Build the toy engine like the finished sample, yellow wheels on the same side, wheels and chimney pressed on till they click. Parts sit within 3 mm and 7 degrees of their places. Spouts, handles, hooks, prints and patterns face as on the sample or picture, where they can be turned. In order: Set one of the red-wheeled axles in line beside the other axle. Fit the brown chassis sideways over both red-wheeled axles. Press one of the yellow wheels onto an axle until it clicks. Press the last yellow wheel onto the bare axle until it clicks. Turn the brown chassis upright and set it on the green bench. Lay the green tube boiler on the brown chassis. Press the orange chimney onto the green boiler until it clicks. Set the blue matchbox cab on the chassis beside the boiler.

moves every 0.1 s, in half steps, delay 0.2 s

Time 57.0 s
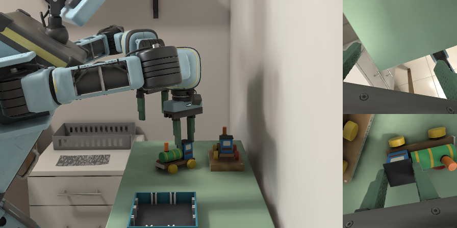C512 R513608650503600498422501437038e496543577 L488598701501600501441501419110e449542768

hold
hold
hold
hold
hold
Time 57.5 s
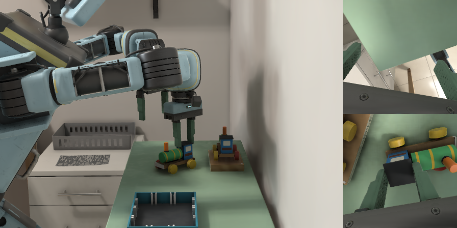C512 R513609650503600498422501437038e496543577 L488598701501600501441501419110e449542768

hold
R501502498500500500516
hold
hold
hold
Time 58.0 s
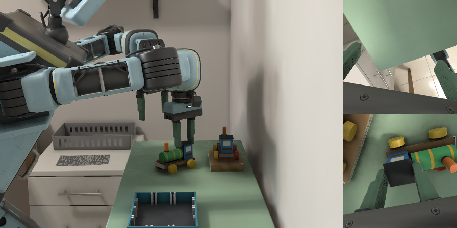C512 R513609650503600498422501437042e496543577 L488598701501600501441501419110e449542768

R499482504
R499452508
R501424515500500500540
R503408522500500500540
R504412525500500500540
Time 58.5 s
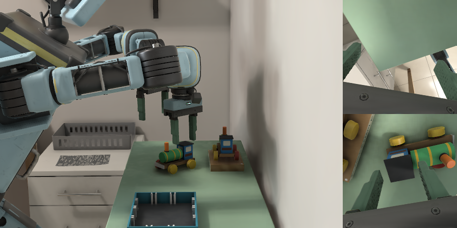C512 R513602651503600498422501437054e496539578 L488598701501600501441501419110e449542768

R503428522500500500539
R501454515
R500480506
hold
hold
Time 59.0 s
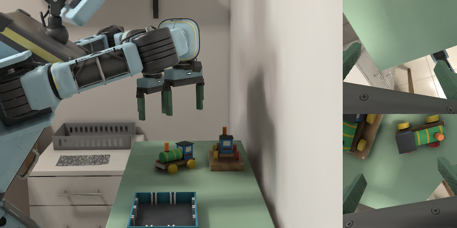C512 R513585656503600499422501437110e494532582 L488598701501600501441501419110e449542768

hold
hold
hold
hold
hold
